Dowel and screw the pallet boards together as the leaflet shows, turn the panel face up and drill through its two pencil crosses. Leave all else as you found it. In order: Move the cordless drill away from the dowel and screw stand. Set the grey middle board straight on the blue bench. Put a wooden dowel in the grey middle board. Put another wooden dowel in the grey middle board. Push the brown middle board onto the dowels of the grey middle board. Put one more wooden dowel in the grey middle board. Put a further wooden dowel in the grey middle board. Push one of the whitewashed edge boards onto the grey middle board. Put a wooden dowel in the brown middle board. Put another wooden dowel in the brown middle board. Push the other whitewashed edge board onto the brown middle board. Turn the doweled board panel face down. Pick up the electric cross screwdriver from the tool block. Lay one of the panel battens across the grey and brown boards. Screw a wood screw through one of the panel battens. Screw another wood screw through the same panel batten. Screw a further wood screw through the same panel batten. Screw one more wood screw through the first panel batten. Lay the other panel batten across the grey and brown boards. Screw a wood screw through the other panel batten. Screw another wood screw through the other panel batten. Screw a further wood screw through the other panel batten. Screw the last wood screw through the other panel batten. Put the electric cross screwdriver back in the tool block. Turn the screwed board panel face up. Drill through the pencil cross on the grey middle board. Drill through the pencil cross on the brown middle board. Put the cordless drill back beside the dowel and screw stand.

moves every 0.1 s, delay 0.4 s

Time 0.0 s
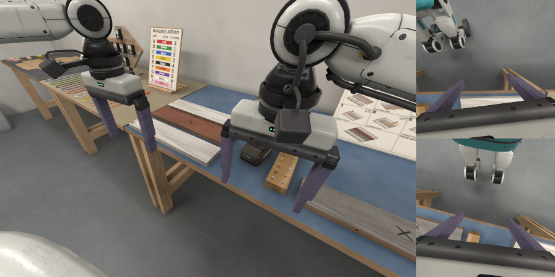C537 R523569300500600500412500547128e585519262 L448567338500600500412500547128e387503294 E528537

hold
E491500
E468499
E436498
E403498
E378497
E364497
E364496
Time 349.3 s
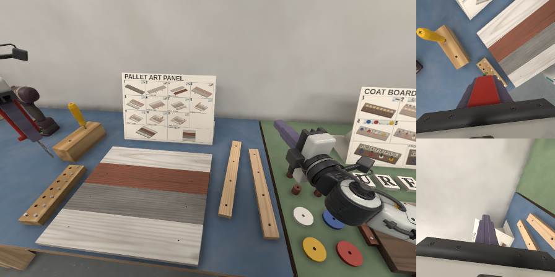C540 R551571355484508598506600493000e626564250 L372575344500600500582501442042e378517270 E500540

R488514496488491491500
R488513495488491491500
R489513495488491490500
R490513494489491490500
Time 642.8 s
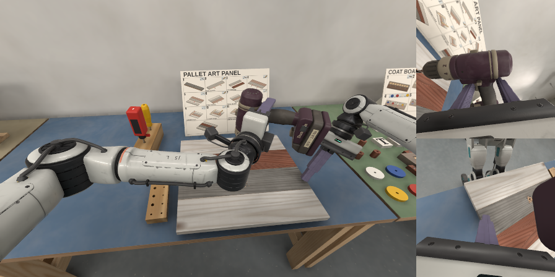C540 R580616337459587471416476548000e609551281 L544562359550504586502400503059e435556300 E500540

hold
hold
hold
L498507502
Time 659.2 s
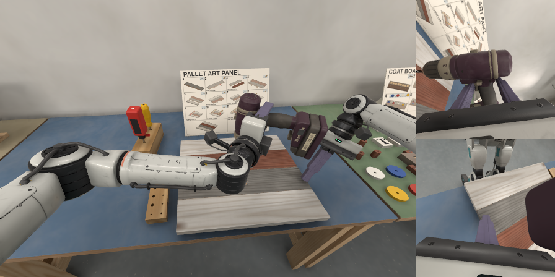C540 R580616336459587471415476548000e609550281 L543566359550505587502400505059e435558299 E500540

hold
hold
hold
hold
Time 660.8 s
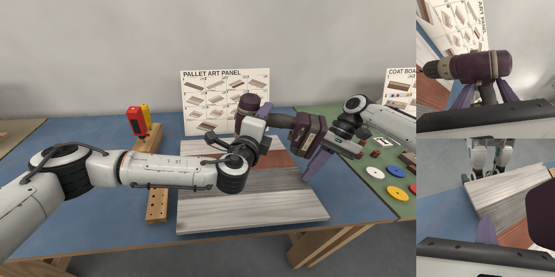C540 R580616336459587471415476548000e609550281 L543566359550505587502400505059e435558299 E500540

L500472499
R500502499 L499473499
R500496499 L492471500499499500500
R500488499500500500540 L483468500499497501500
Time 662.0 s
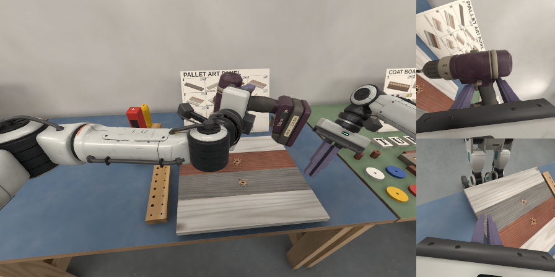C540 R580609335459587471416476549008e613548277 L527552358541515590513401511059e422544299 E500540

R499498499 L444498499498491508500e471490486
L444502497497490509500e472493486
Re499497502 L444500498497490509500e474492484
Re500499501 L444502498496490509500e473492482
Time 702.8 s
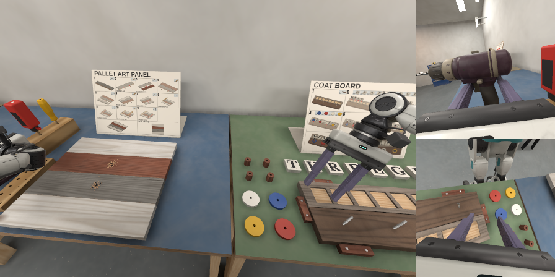C540 R580607319460587471416477548070e624546265 L299589352403498522522501597065e381553274 E500540

hold
hold
hold
hold
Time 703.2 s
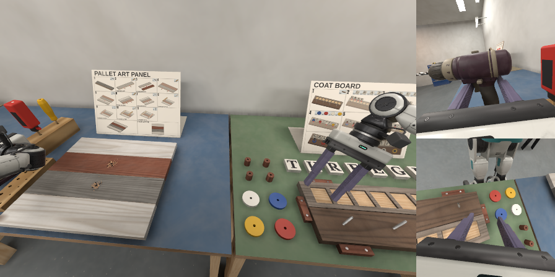C540 R580607319460587471416477548070e624546265 L299589352403498522522501597065e381553274 E500540

hold
hold
hold
hold
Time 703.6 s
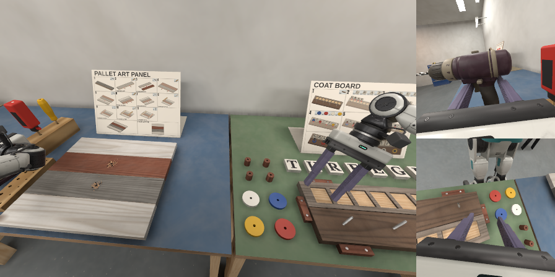C540 R580607319460587471416477548070e624546265 L299589352403498523522501597065e381553274 E500540

hold
hold
hold
hold
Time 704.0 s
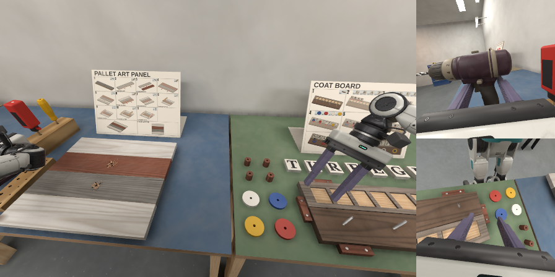C540 R580607319460587471416477548070e624546265 L299589352403498523522501597065e381553274 E500540

hold
hold
hold
hold
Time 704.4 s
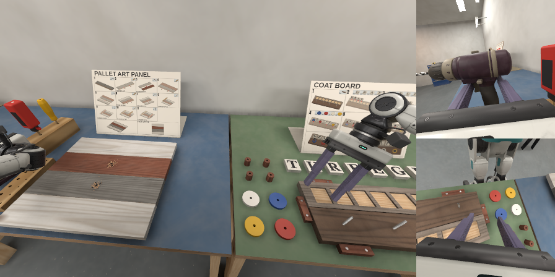C540 R580607319460587471416477548070e624546265 L299589352403498523522501597065e381553274 E500540

hold
hold
hold
hold
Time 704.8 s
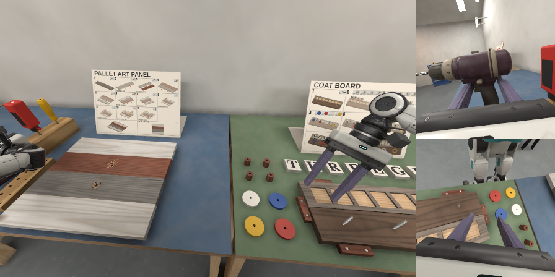C540 R580607319460587471416477548070e624546265 L299589352403498523523501597065e381553274 E500540

hold
hold
hold
hold
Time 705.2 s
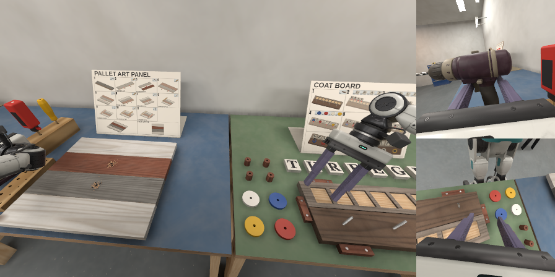C540 R580607319460587471416477548070e624546265 L299589352403498523523501597065e381553274 E500540

hold
hold
hold
hold
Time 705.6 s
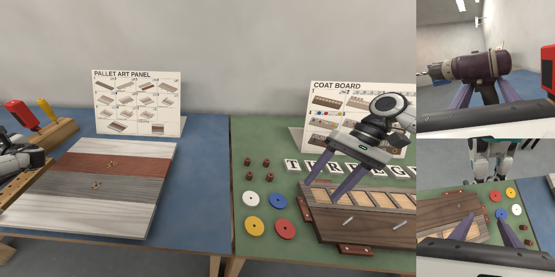C540 R580607319460587471416477548070e624546265 L299589352403498523523501597065e381553274 E500540

hold
hold
hold
hold
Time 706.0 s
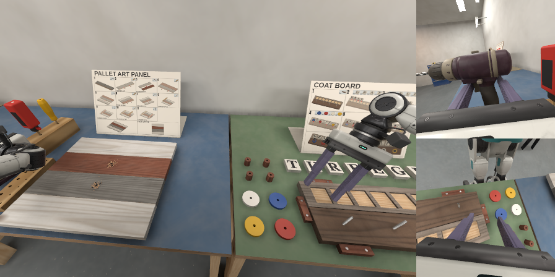C540 R580607319460587471416477548070e624546265 L299589352403498523523501597065e381553274 E500540

hold
hold
hold
hold
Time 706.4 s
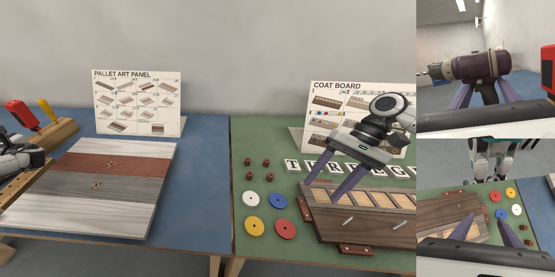C540 R580607319460587471416477548070e624546265 L299589352403498523523501597065e381553274 E500540

hold
hold
hold
L502499500499500500505
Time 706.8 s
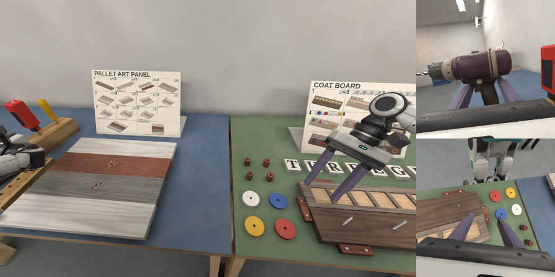C540 R580607319460587471416477548070e624546265 L299589352403498523523501597065e381553274 E500540

hold
hold
hold
hold
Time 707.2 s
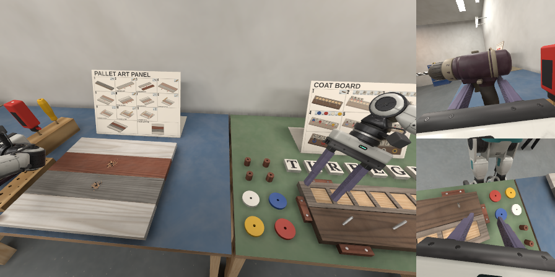C540 R580607319460587471416477548070e624546265 L299589352403498523523501597065e381553274 E500540

hold
hold
hold
hold
hold
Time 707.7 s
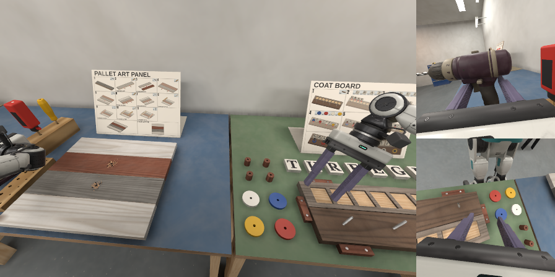C540 R580607319460587471416477548070e624546265 L299589352403498523523500597070e380553274 E500540

L501499500500500500500
hold
hold
hold
L501499500499500500526
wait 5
L503500497500499499500
L512503494500499498500
L523504493
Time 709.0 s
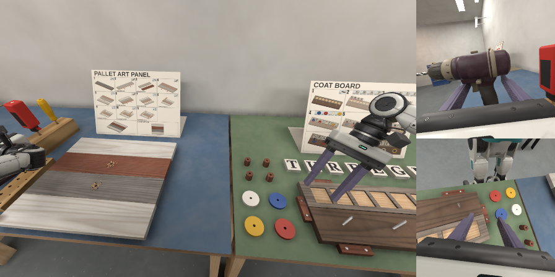C540 R580607319460587471416477548070e624546265 L299589353403498523523501597089e380553274 E500540

L530503493
L533501492
L535498492
L537495492
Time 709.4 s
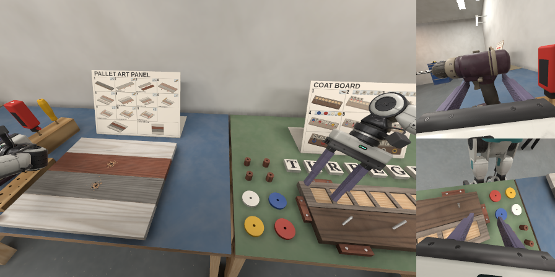C540 R580607319460587471416477548070e624546265 L302589351402500522522500598096e379552272 E500540

L540493491501500500500
L542491490e499494500
L543490491e501492503
L536492492
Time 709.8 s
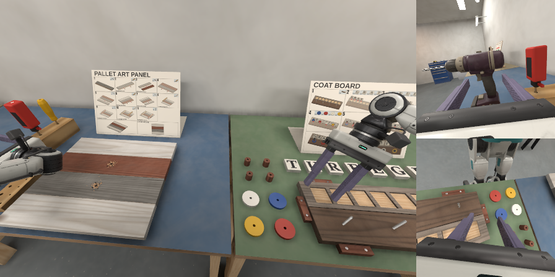C540 R580607319460587471416477548070e624546265 L318589347403500523523500597096e376549269 E500540

L519496496
L505499499
hold
hold
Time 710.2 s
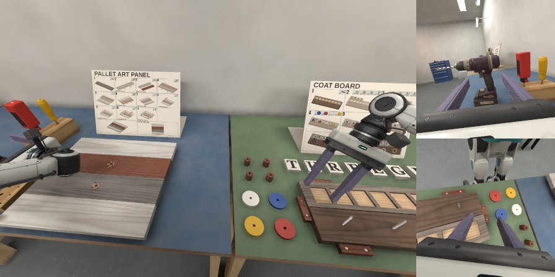C540 R580607319460587471416477548070e624546265 L336585343403500523523500597096e375546269 E500540

hold
hold
hold
L500502500
hold
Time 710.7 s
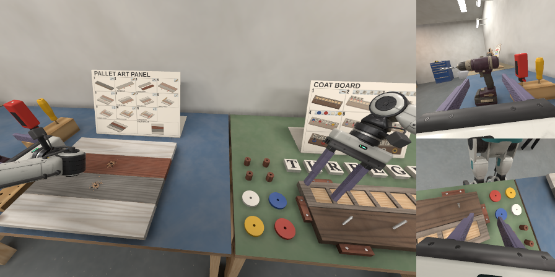C540 R580606319460587471416477548070e624546265 L339584343403500522522500597096e375546269 E500540

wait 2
L501501500e499505497
Le498514493
Le498516492
Le498517491
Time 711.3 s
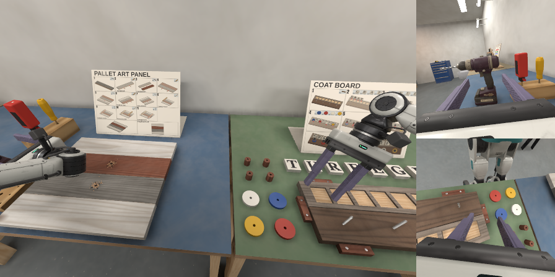C540 R580606319460587471416477548070e624546265 L339585343403500522522500597096e376546270 E500540

Le499517492
Le500517492
Le501517493
Le501518491
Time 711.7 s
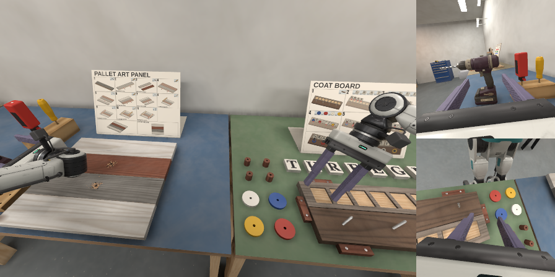C540 R580607319460587471416477548070e624546265 L339585342402500522522500598096e375551267 E500540

Le502519491
Le503519491
Le504518493
Le506519494
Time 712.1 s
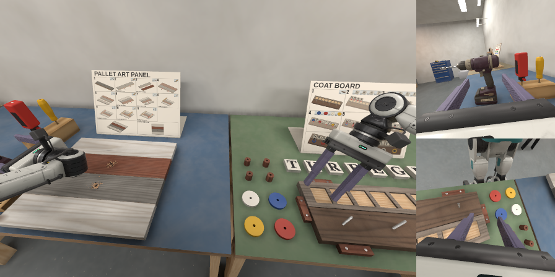C540 R580607319460587471416477548070e624546265 L339585343403500522522500597096e375559264 E500540

Le507520493
Le508520493
L500500500e509521493
Le511522493
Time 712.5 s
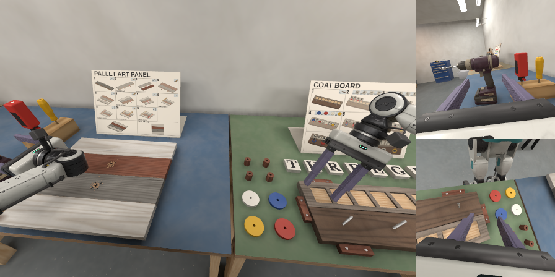C540 R580607319460587471416477548070e624546265 L339585343403500522522500597096e376567260 E500540

Le513522494
Le515522495
Le517522495
Le519522496
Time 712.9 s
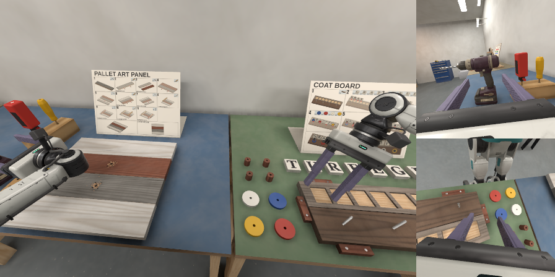C540 R580607319460587471416477548070e624546265 L339585343403500522522500597096e380576257 E500540

Le521522496
Le523521497
Le525520499
Le527519500
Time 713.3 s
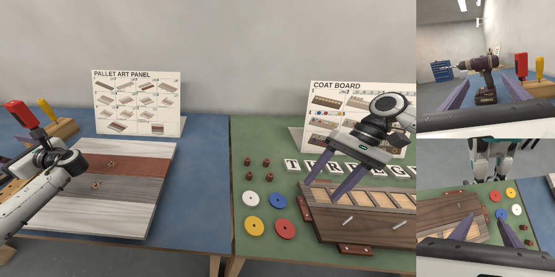C540 R580606319460587471416477548070e624546265 L339585343403500522522500597096e386586255 E500540

R499496494500500500540 L504498496500500501532e524516497
R495487479500500500540 L512492485e513512489
R491480466500500500540 L518486476500500500500
R490477461500500500540 L520485473
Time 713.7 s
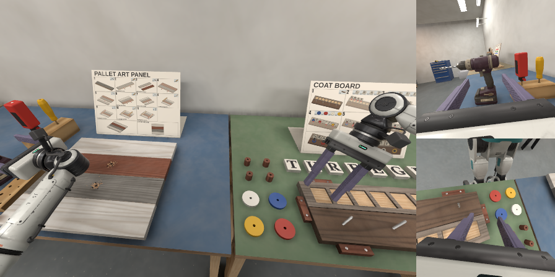C540 R580607319460587471416477548070e624546265 L339585343403500522522500597096e396595254 E500540

R492481467500500500540 L521486474
R496490483499500501540 L521485474
R499497496499500501520 L518487478
L509494488
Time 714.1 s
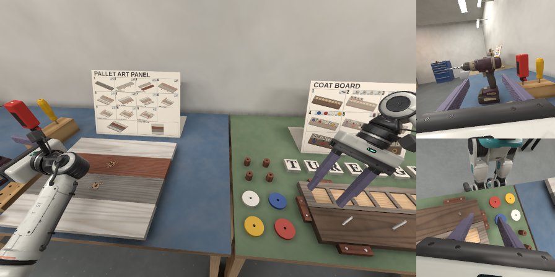C540 R578602310460587471415477548070e628544258 L343582337403500523523500597104e403601249 E500540

R499500500 L502499497
hold
hold
hold
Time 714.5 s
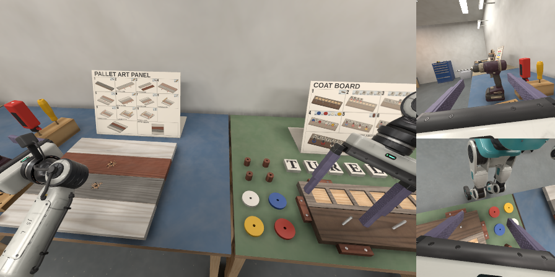C540 R576597302460587472416477548128e631542251 L352575326403500523523500597128e403604242 E500540

hold
R500500501
hold
hold
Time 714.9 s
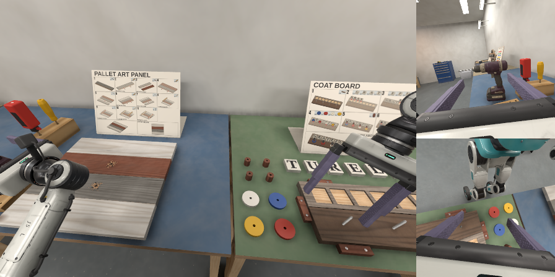C540 R576597302460587471416477548128e631542251 L353575325403500522522500597128e403604242 E500540

hold
hold
hold
hold
hold
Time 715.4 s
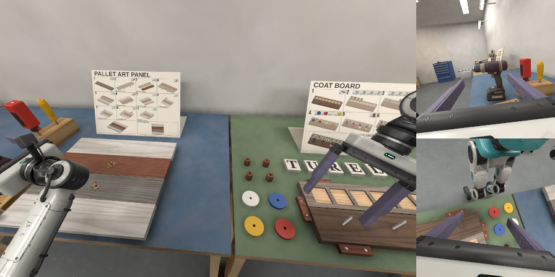C540 R576597302460587471416477548128e631542252 L353575325403500522522500597128e403604242 E500540

hold
hold
hold
hold
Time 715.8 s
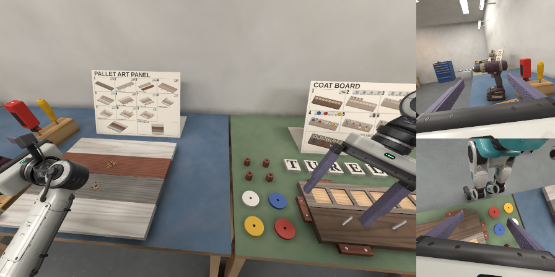C540 R576597302460587471416477548128e631542252 L353575325403500522522500597128e403604242 E500540

hold
hold
hold
hold
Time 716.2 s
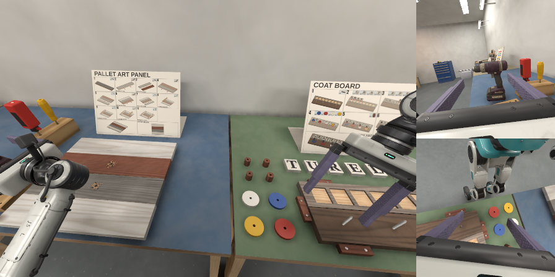C540 R576597302460587471416477548128e631542252 L353575325403500522522500597128e403604242 E500540

done
